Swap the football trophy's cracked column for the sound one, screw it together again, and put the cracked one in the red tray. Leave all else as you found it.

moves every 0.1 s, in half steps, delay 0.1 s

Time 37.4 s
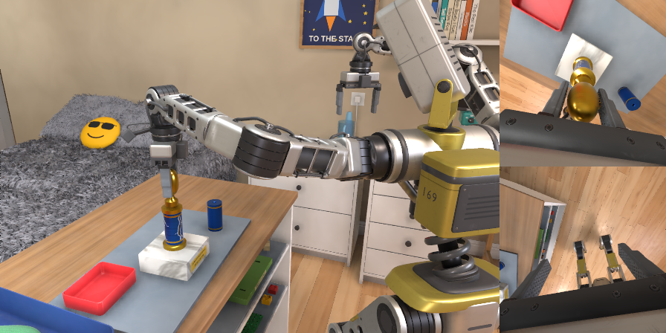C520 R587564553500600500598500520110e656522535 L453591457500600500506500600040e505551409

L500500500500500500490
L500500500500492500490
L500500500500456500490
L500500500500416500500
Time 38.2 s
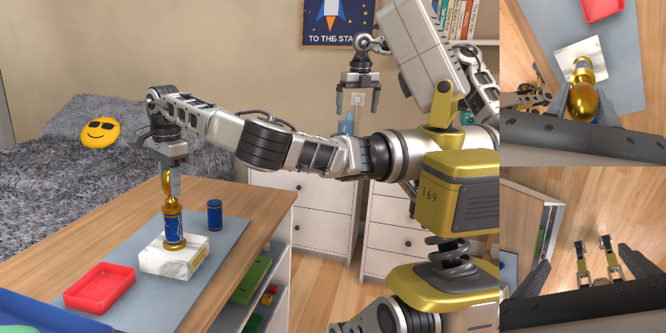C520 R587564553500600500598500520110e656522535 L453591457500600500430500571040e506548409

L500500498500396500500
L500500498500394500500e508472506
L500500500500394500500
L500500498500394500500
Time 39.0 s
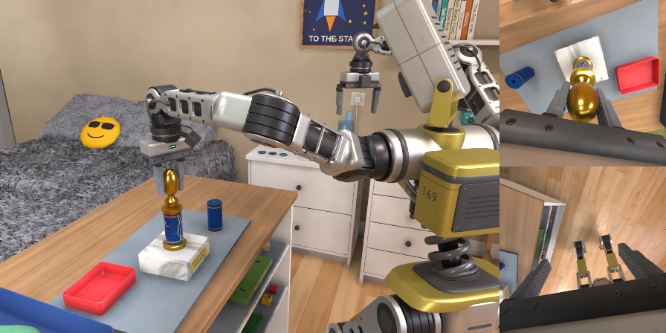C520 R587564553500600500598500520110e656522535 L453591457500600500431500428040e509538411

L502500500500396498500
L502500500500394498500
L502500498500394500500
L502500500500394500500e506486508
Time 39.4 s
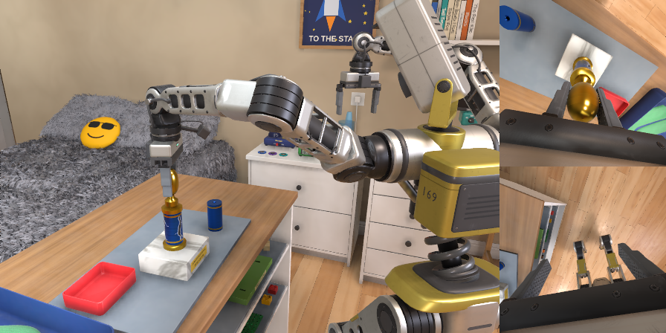C520 R587564553500600500598500520110e656522535 L453591457500600500504500400040e511531414

L502500500500394500500
L502498500500396500500e502496502
L502498500500396500500e498506496
L502498500500394500500e498506496
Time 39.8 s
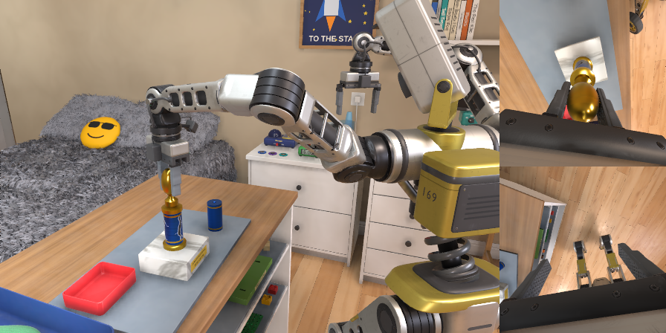C520 R587564553500600500598500520110e656522535 L453591457500600500580500440040e512529416

L500496500500394500500e498504496
L500496500500394500500e500504496
L500496500500394500500e502498502
L500498500500402500500
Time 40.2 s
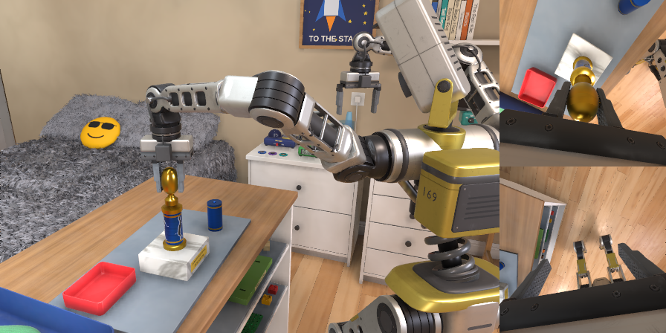C520 R587564553500600500598500520110e656522535 L453590457500600500600500507040e512529415

L500498500500440500500
L500498500500480500500
L500500500
hold
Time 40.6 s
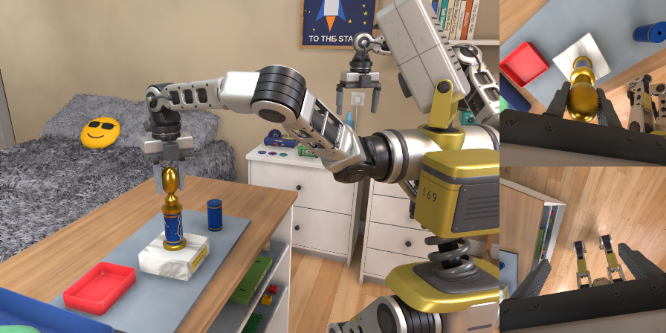C520 R587564553500600500598500520110e656522535 L453590457500600500591500542040e513527417

L500498500
L500492500
L500484502
L498478510500502500500
L497476524500504500500
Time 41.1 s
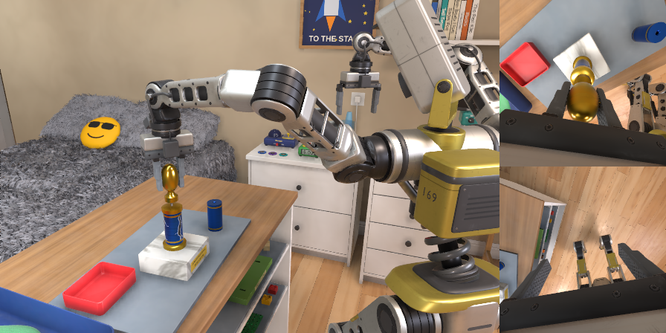C520 R587564553500600500598500520110e656522535 L453588457500600500591500542040e513527417

L496492552500510500500
L495514574500516500500
L493542576500518500500
L494562570502520500500
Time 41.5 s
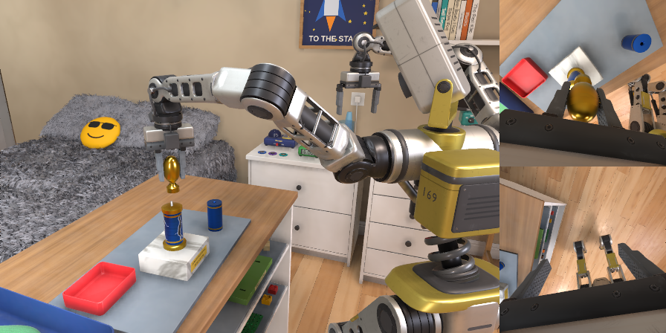C520 R587564553500600500598500520110e656522535 L452588470500600500594500534040e508527423

L496582558502520500500
L496594548500520502500
L496600544500522502500
L496598544502522500500
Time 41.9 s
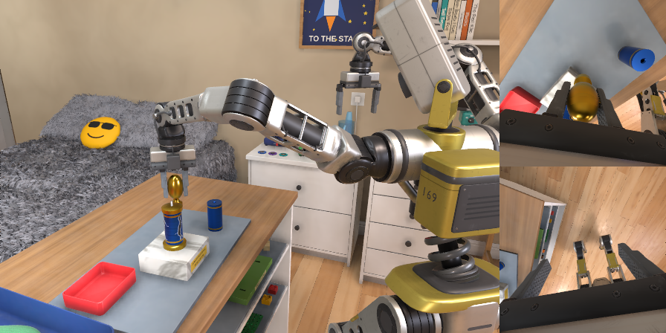C520 R587564553500600500598500520110e656522535 L451610483500600499599500516040e497537431

L495592540502518500500
L497584534500516500500
L499560524500510500500
L498534512500506502500
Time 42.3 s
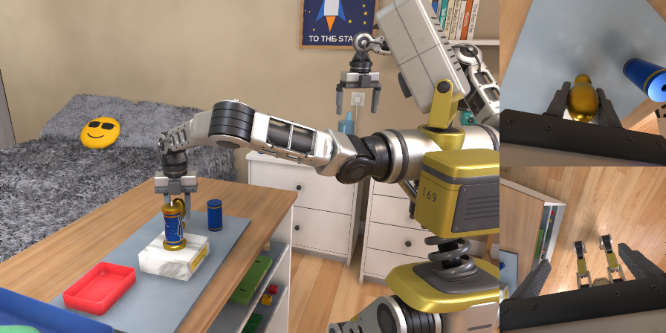C520 R587564553500600500598500520110e656522535 L451626490501600500600499505040e491545436

L500514504
hold
hold
hold
L500504500
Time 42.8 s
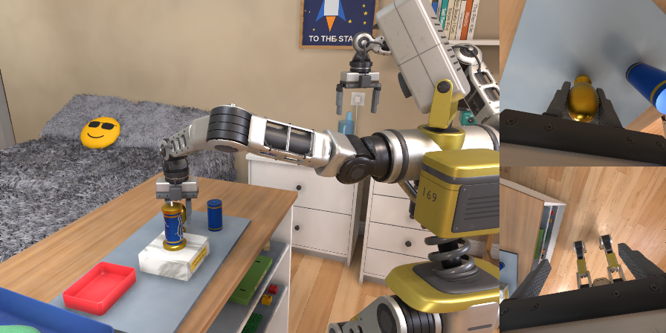C520 R587564553500600500598500520110e656522535 L451629491500600500600500503040e490548437

L500508500
L498512498
L498512498502500498526
hold
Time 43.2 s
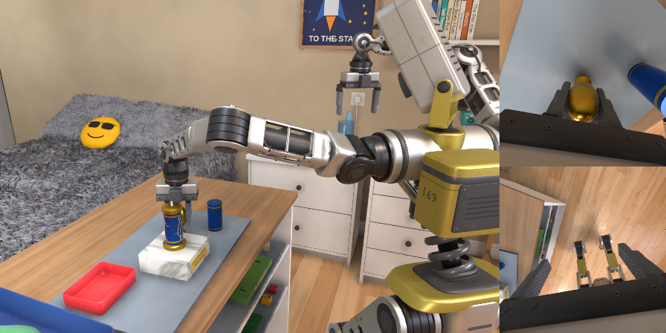C520 R587564553500600500598500520110e656522535 L450632491500600500600500503051e490549437

L502502500500500500500
hold
L500500500
hold
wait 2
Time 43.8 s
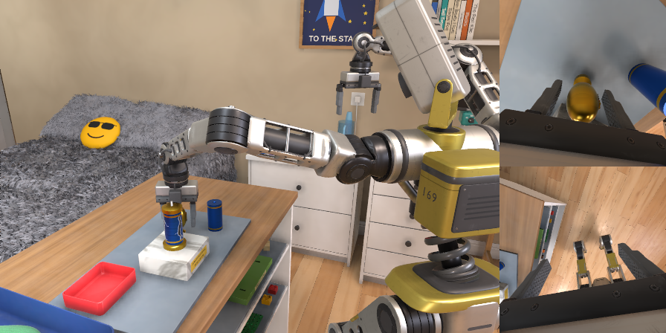C520 R587564553500600500598500520110e656522535 L450632491500600500600500503066e490549437

L500488500
L500472500
L500450500
L500434496
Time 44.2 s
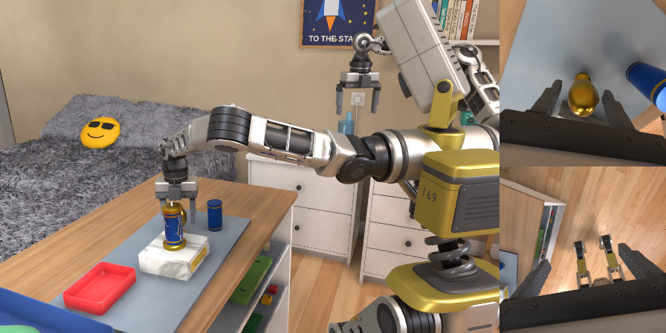C520 R587564553500600500598500520110e656522535 L450628491500600500600500503066e490548437

L501426482
L503428466500500500503
L506434444
L507440426500500500503
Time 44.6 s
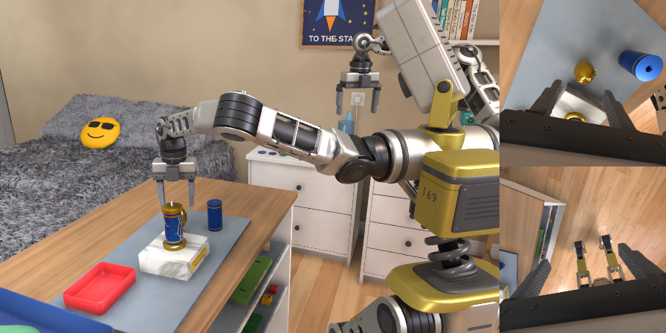C520 R587564553500600500598500520110e656522535 L451612486500600501600500503069e494540432

L507444418
L507444416
L507446420
L508452428
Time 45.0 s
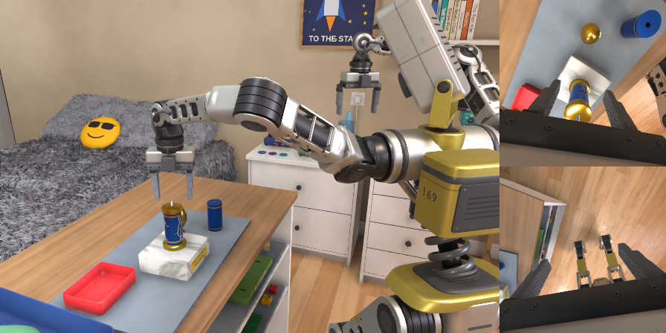C520 R587564553500600500598500520110e656522535 L453598465500600501600500503070e507531419

L506464446
L503478466498500500503
L500490486
hold
